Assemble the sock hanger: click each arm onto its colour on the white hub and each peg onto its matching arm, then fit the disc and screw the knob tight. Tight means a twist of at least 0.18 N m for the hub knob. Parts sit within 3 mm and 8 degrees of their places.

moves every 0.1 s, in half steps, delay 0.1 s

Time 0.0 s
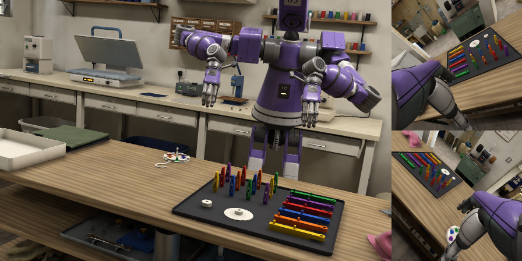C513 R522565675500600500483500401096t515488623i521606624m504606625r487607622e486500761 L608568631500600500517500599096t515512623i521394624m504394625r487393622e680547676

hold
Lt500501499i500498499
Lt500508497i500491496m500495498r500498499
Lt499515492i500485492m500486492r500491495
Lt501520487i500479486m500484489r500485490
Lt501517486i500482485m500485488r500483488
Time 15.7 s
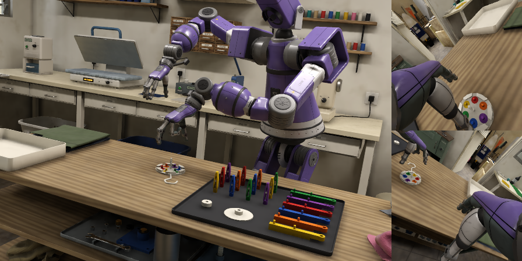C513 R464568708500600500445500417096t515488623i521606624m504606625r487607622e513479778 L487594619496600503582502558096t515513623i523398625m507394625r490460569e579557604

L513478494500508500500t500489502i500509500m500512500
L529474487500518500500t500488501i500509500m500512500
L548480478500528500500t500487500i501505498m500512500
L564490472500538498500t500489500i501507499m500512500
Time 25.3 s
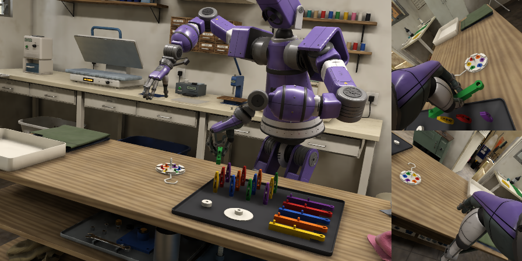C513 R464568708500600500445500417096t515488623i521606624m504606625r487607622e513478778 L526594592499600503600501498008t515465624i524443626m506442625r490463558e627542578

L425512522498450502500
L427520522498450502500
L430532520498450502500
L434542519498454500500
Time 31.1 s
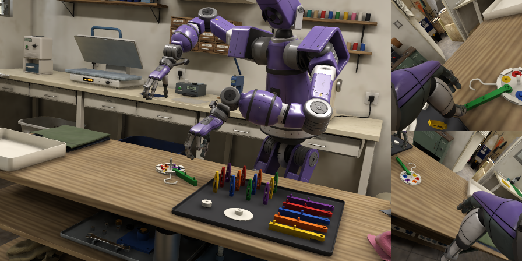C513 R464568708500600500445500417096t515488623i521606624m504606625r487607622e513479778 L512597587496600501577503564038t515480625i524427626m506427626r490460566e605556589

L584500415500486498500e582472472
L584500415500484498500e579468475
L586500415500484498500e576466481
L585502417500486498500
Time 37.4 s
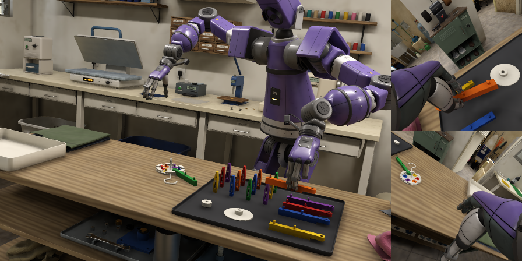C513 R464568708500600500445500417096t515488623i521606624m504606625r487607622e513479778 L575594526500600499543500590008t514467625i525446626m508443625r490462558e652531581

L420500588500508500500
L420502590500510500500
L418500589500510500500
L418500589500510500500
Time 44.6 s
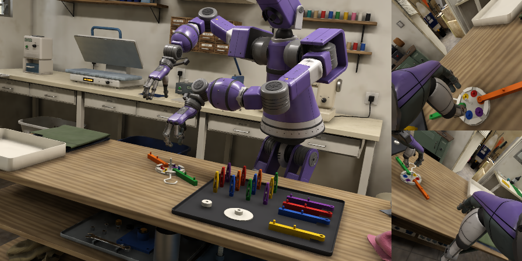C513 R464568708500600500445500417096t515488623i521606624m504606625r487607622e513479778 L491597619499600498569502572038t515479624i523426626m506427625r490460566e574545598

L592500412502490498500e596494437
L596504411502490498500e603490443
L594502413500490500500e604484449
L592502414500490498500e602480459
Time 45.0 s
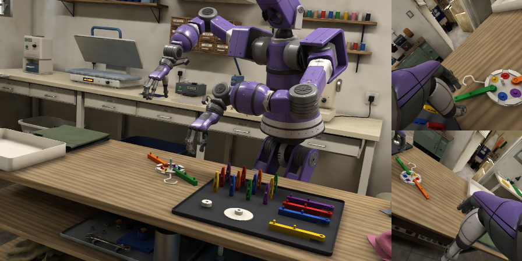C513 R464568708500600500445500417096t515488623i521606624m504606625r487607622e513478778 L512597600500600498564501577038t515479624i523427625m506427625r490460566e595544584

L596502411500490498500e607476466
L592498414500490500500e604470473
L594502415502490498500e605466481
L592500416502492498500e599464491
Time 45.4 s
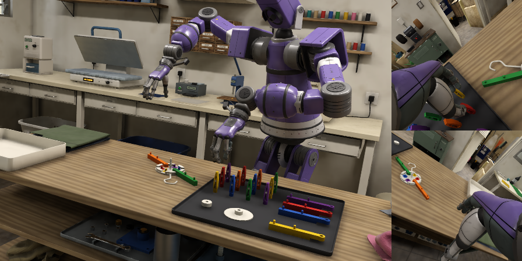C513 R464568708500600500445500417096t515488623i521606624m504606625r487607622e513479778 L532597581500600498558501581038t515479624i523427625m506427625r490460566e618538576

L592500412500490500500e596460496
L594502415500490500500e591458503
L594500415500490500500e586456509
L592500412500490500500
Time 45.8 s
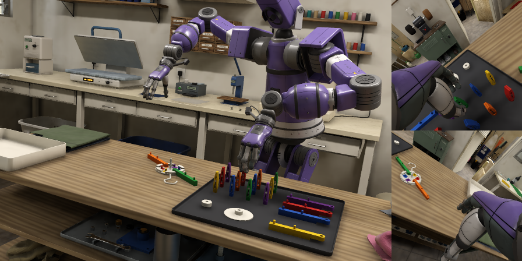C513 R464568708500600500445500417096t515488623i521606624m504606625r487607622e513479778 L553597563500600499552500585038t515479624i523427625m506427625r490460566e639530576

L592504414500490500500
L594500415500490500500
L594504415500490500500
L590514416500490500500
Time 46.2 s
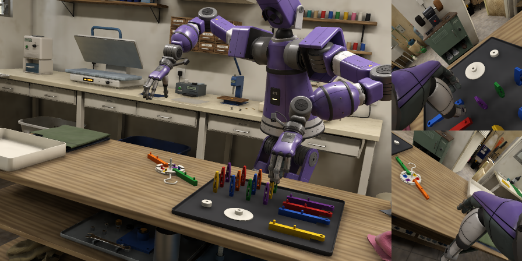C513 R464568708500600500445500417096t515488623i521606624m504606625r487607622e513478778 L573597545500600499546500589038t515479624i523427625m506427625r490460566e654521579

L575534430502492500500
L558552445500494500500
L534556469
L514552488
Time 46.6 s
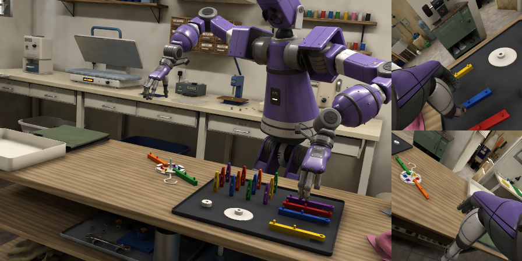C513 R464568708500600500445500417096t515488623i521606624m504606625r487607622e513478778 L589604529500600500541500591038t515479624i523427625m506427625r490460566e659519581

L502530498
L500510500
hold
hold
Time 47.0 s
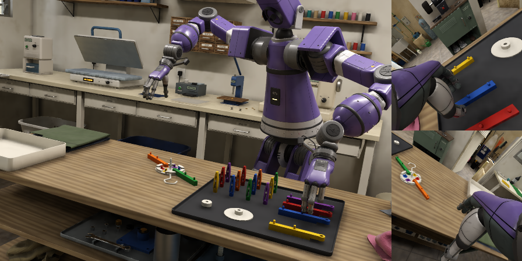C513 R464568708500600500445500417096t515488623i521606624m504606625r487607622e513478778 L591611528500600500540500592038t515479624i523427625m506427625r490460566e657522581

L500514500t500495500i500505500m500505500
L500526500502498498500
L500530500i500505500m500505500
L500526500500500500500t500496500i500505500m500505500
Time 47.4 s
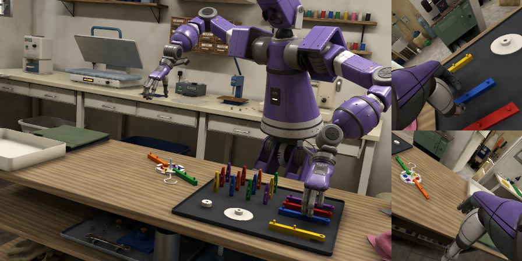C513 R464568708500600500445500417096t515488623i521606624m504606625r487607622e513478778 L591615528500600501540499592029t515475624i523432626m506431625r490460566e656524580

L500520500i500505500m500505500
L500512502t500496500i500506500m500505500
L500504500t500496500i500506500m500505500
Lt500496500i500506500m500505500
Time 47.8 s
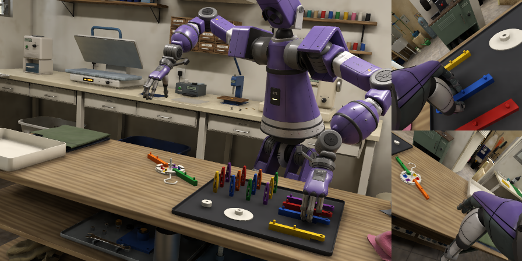C513 R464568708500600500445500417096t515488623i521606624m504606625r487607622e513478778 L591618528500600500540500592019t515471624i523438626m506437625r490460566e654526580

L500500500t500496500i500506500m500505500
Lt500496500i500506500m500505500
Lt500501500i500501499m500505500
Lt500498499i500503499m500501499
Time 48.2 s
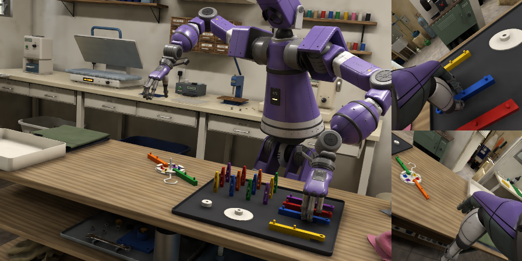C513 R464568708500600500445500417096t515488623i521606624m504606625r487607622e513478778 L591618528500600500540500592011t515469625i524443626m506442626r490460566e654526580

Lt501487496i499507497m500504497r500500499
L500500500t502476492i498511496m500508495r500500497
L500494500t503471489i497514494m499512494
L500484500r500500497
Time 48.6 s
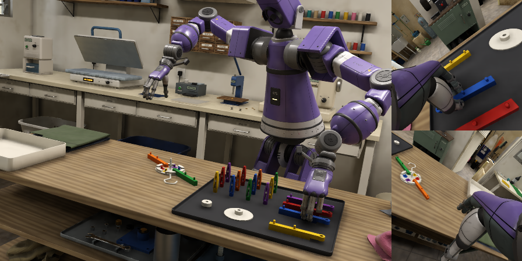C513 R464568708500600500445500417096t515488623i521606624m504606625r487607622e513478778 L591618528500600500540499592009t515468624i524445626m506443625r490460564e654526580

L500476500r500500497
L500474500
L500482500r500499497
hold
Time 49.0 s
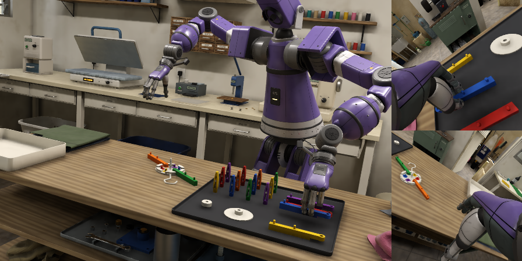C513 R464568708500600500445500417096t515488623i521606624m504606625r487607622e513478778 L591613528500600500540500592008t514467624i525445625m505443625r490460560e656524580

Lt504474489i496514494r500499497
hold
Lr500503500
hold
Lr500503501
hold
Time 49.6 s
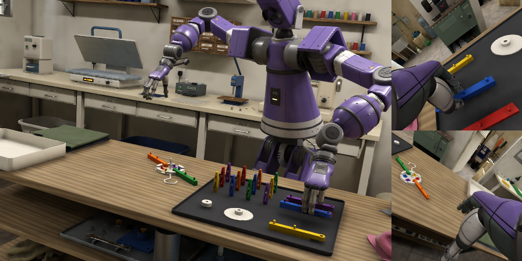C513 R464568708500600500445500417096t515488623i521606624m504606625r487607622e513478778 L591613528500600500540500592008t515467624i525445625m505443625r490462558e656523581

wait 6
L500478500
L500456500
L498442502
L495440505500504500500
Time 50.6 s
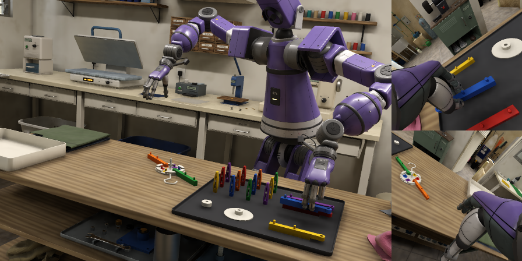C513 R464568708500600500445500417096t515488623i521606624m504606625r487607622e513478778 L591609528500600500540500592008t515467624i525445625m505443625r490462559e658521581

L485450518500514500500
L472466532500526500500
L460484546500538500500
L450494554500544500500
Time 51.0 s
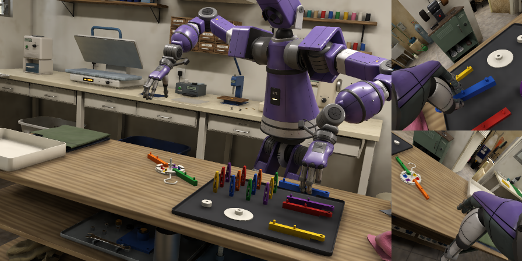C513 R464568708500600500445500417096t515488623i521606624m504606625r487607622e513478778 L588598532500600500549500587008t515467624i525445625m505443625r490462559e661516582

L447500560500548500500
L445500562500550500500
L445500560500548500500
L447500558500548500500e478504488
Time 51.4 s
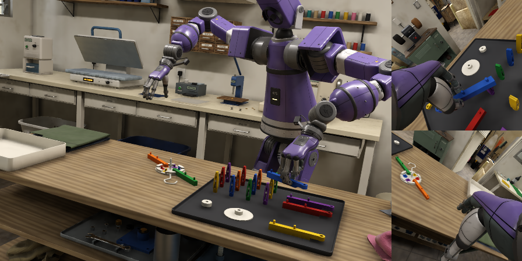C513 R464568708500600500445500417096t515488623i521606624m504606625r487607622e513478778 L577597544500600499576500565008t515467624i525445625m505443625r490462559e660518581

L445500560500550500500e476506488
L445498558500548500500
L447500562502548500500
L447500560502548500500
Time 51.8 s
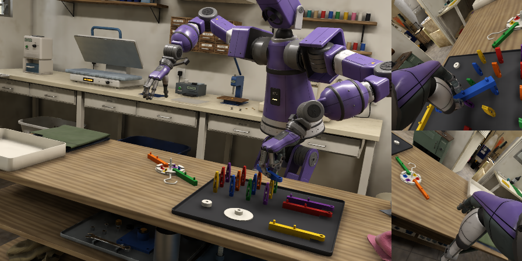C513 R464568708500600500445500417096t515488623i521606624m504606625r487607622e513478778 L565597557500600499594500533008t515467624i525445625m505443625r490462559e655520579

L447500560500548500500
L447502560500550500500
L447500560500550500500
L445498560500548502500
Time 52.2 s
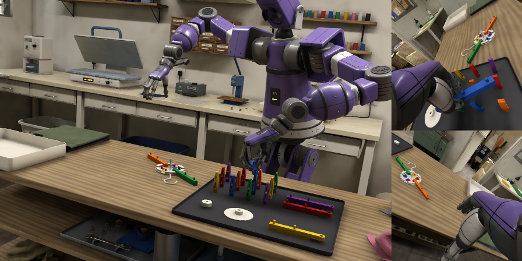C513 R464568708500600500445500417096t515488623i521606624m504606625r487607622e513478778 L553598570500600499600500498008t515467624i525445625m505443625r490462559e646524576

L447500558500548502500
L447500558500548500500e435516491
L445500560500548500500
L445500562500550500500
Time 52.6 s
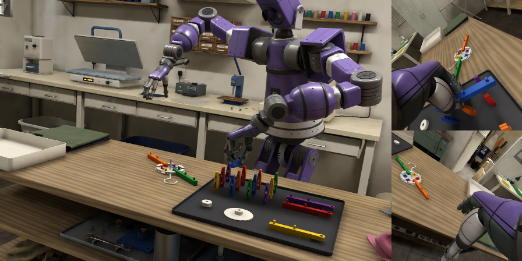C513 R464568708500600500445500417096t515488623i521606624m504606625r487607622e513478778 L542597582499600499593501462008t515467624i525445625m505443625r490462559e634528574

L447500558500548500500
L447500558500548500500
L447500562500548502500
L445500562500548502500
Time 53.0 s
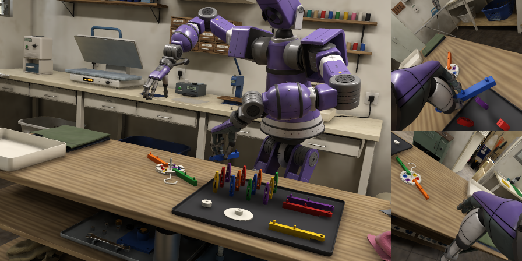C513 R464568708500600500445500417096t515488623i521606624m504606625r487607622e513478778 L530598595499600499573501431008t515467624i525445625m505443625r490462559e617533575

L445504560500548500500e407510523
L445510560500548500500
L447522558500548500500
L450536554500544500500
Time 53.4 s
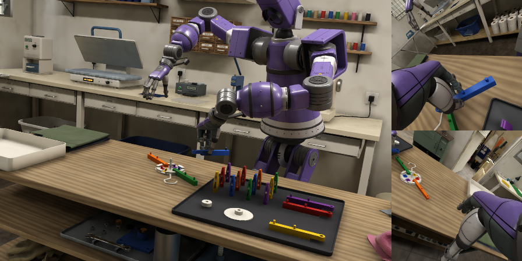C513 R464568708500600500445500417096t515488623i521606624m504606625r487607622e513478778 L518599609498600500543501410008t515467624i525445625m505443625r490462559e598536579

L460548546500536500500
L470556533498526502500
L485556518498516502500
L495548505
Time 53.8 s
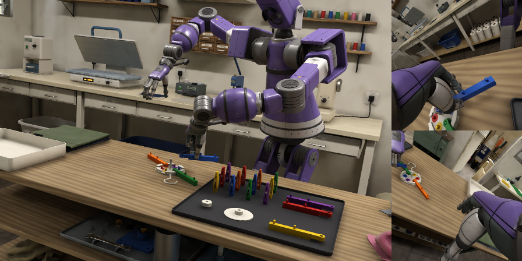C513 R463568708500600500445500417096t515488623i521606624m504606625r487607622e513478778 L509608619498600501516501401008t515467624i525445625m505443625r490462559e580542591

L500530500
hold
hold
hold
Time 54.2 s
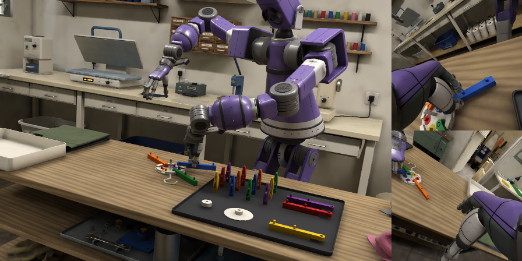C513 R464568708500600500445500417096t515488623i521606624m504606625r487607622e513478778 L508615619498600501514501401008t515467624i525445625m505443625r490462559e578545595

L499504504
L499508506500498500500
L499510504
L500510500
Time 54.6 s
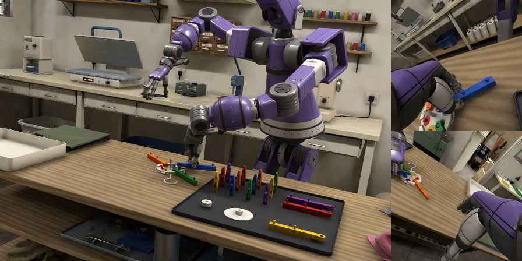C513 R464568708500600500445500417096t515488623i521606624m504606625r487607622e513478778 L508616620498600501515501401008t515467624i525445625m505443625r490462559e578545595

L500512500
L500514500
L500510500
L500504500
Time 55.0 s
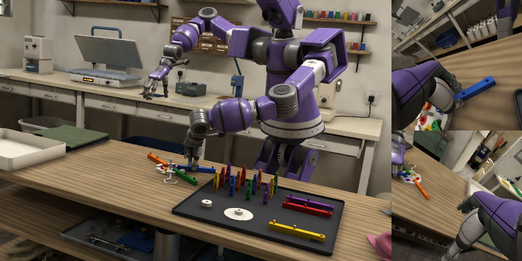C513 R464568708500600500445500417096t515488623i521606624m504606625r487607622e513478778 L508619620498600501515501401008t515467624i525445625m505443625r490462559e578547596

hold
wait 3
L500504500
L500510500
L500512500e493500505
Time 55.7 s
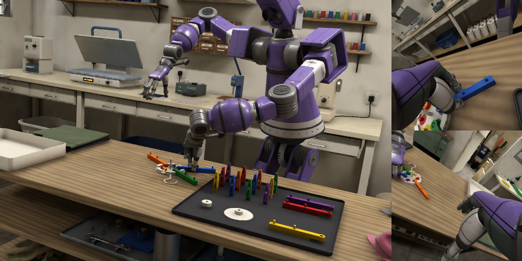C513 R464568708500600500445500417096t515488623i521606624m504606625r487607622e513478778 L508619620498600501515501401008t515467624i525445625m505443625r490462559e577547596

L500514500e493500505
Le495504503
hold
hold
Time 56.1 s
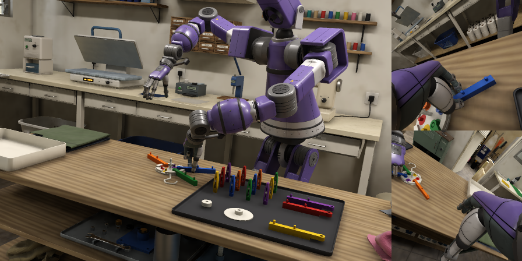C513 R464568708500600500445500417096t515488623i521606624m504606625r487607622e513478778 L508620620497600501515501401008t515467624i525445625m505444625r490462559e577546597

hold
L500504498
L500498498
L500494500
L500490500
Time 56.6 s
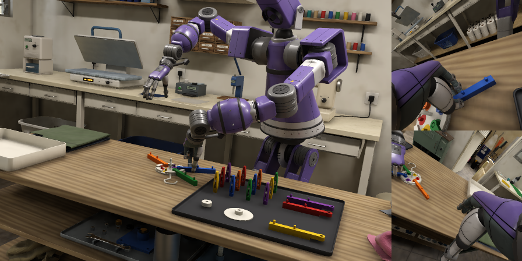C513 R464568708500600500445500417096t515488623i521606624m504606625r487607622e513478778 L508620620498600501515501401008t515467624i525445625m505443625r490462559e577546596

hold
hold
hold
L500504500t503480493i497510496m500509496
L500508500t501493498i499504499m500503499
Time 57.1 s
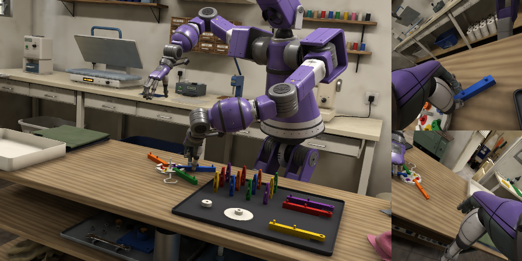C513 R464568708500600500445500417096t515488623i521606624m504606625r487607622e513478778 L508618620498600501515501401008t515467624i525445625m505443625r490462559e577546596

Lt500501500i500499500m500499500
Lt500501500i500499500m500499500
L500498500t500501500i500498500m500498500
L500494500t500501500i500498500m500498500
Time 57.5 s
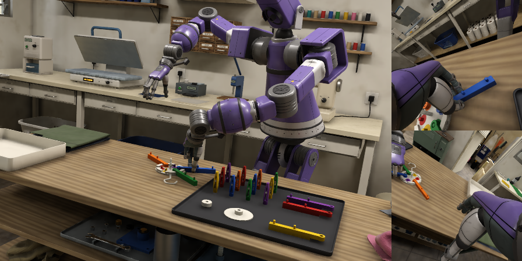C513 R464568708500600500445500417096t515488623i521606624m504606625r487607622e513478778 L508619620498600501515501401012t514470624i525444626m505442625r490462559e577546596

L500476500t500505500i500493500m500494500r500500501
L500456498t500510500i500487500m500489500r500499504
L503440496t501510500i499486500m500488500r500499504
L506432491502496500500t501505500m501492500r500499504e518466467
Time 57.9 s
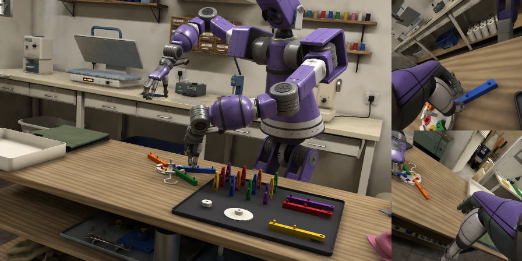C513 R464568708500600500445500417096t515488623i521606624m504606625r487607622e513478778 L508614620497600500515501401024t514475624i525436626m505435625r490462560e578544594

L517434472502482500500r500498504
L529444452500470498500
L539460438500462498500
L542476430502456500500
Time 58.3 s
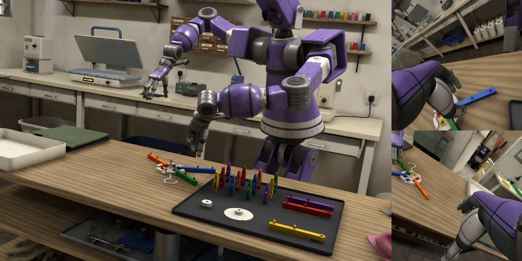C513 R464568708500600500445500417096t515488623i521606624m504606625r487607622e513478778 L511600614497600500527501404038t515480624i524427626m506427625r490460565e587538585

L545490425502452500500e586484462
L546496423500452498500
L545500425500454498500
L545502425500454500500
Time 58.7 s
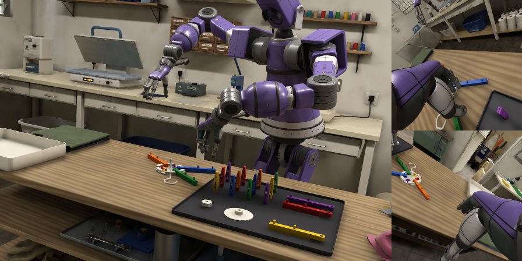C513 R464568708500600500445500417096t515488623i521606624m504606625r487607622e513478778 L521597598498600500558501419038t515480624i524427626m506427625r490460566e605534577

L545500427500454500500
L545500425500454500500
L543500426500454500500e560480494
L545502425500452498500e558478496
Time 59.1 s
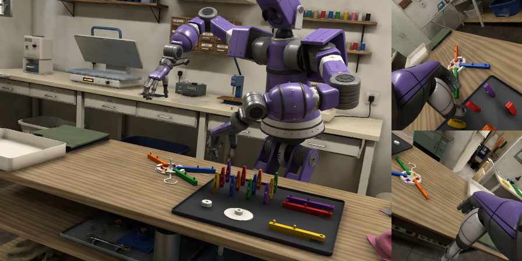C513 R464568708500600500445500417096t515488623i521606624m504606625r487607622e513478778 L531597582498600499582501443038t515480624i524427626m506427625r490460566e621532574

L545500425500452500500e553482499
L546502423500452500500e551484501
L543500424500454500500
L545500425500454500500
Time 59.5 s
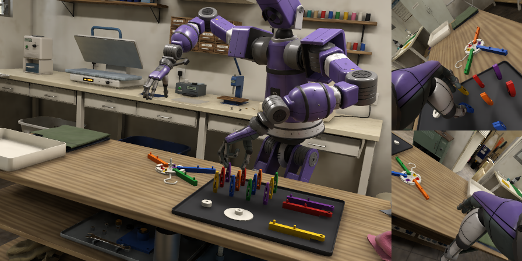C513 R464568708500600500445500417096t515488623i521606624m504606625r487607622e513478778 L541597565499600499597501477038t515480624i524427626m506427625r490460566e633527574

L546498423500452500500
L543500424500454500500
L543502424500454500500
L546500423500452498500
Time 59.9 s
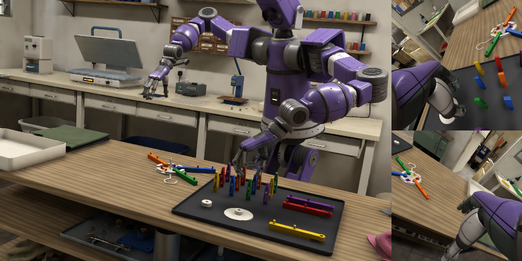C513 R464568708500600500445500417096t515488623i521606624m504606625r487607622e513478778 L551597549499600499599501512038t515480624i524427626m506427625r490460566e640525575

L545500425500452500500
L545500425500452500500
L545502425500454500500e502490498
L545500425498454500500e500492498
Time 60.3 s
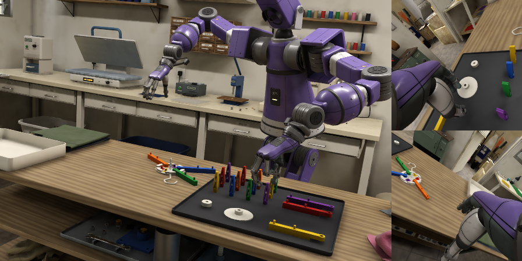C513 R464568708500600500445500417096t515488623i521606624m504606625r487607622e513478778 L561597532500600500589500546038t515480624i524427626m506427625r490460566e644524575

L543500424498454500500
L545504427500452498500
L545510425500452500500
L543520426500454500500
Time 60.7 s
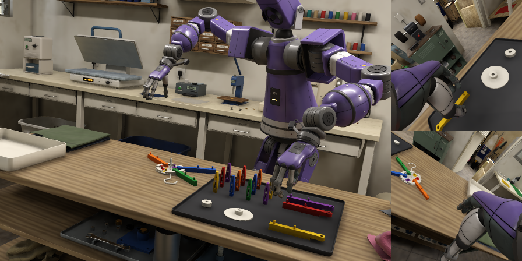C513 R464568708500600500445500417096t515488623i521606624m504606625r487607622e513478778 L571597516500600500567500574038t515480624i524427626m506427625r490460566e644523575

L537536437500460500500
L529548450498470500500
L515554472498484498500
L506550489498492498500
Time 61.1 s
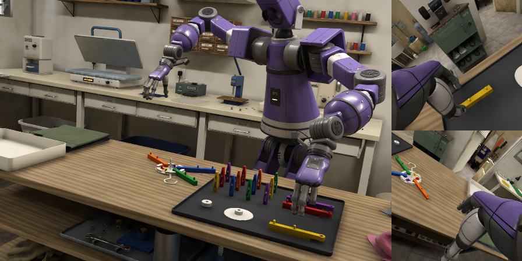C513 R464568708500600500445500417096t515488623i521606624m504606625r487607622e513478778 L579604503499600501543500590038t515480624i524427626m506427625r490460566e637527575

L500530498
L500512500
hold
hold
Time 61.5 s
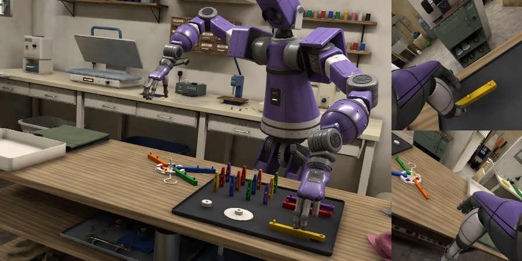C513 R464568708500600500445500417096t515488623i521606624m504606625r487607622e513478778 L580611501500600500540500592038t515480624i524427626m506427625r490460566e634531575

hold
L498514500t500497500i500504500m500503500
L498526502500502502500t500494500i500506500m500505500
L498530502i500506500m500505500
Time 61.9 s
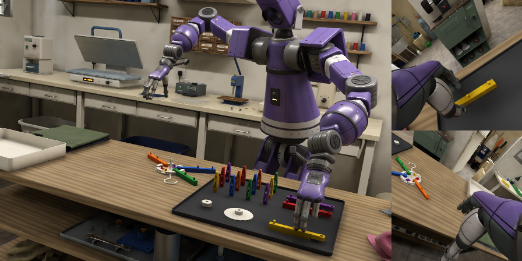C513 R464568708500600500445500417096t515488623i521606624m504606625r487607622e513478778 L580613501500600500540500592035t515478624i524429626m506429625r490460566e633532575

L500526500t500496500i500506500m500505500
L500520500t500496500i500506500m500505500
L500514500t500496500i500506500m500505500
Lt500496500i500506500m500506500
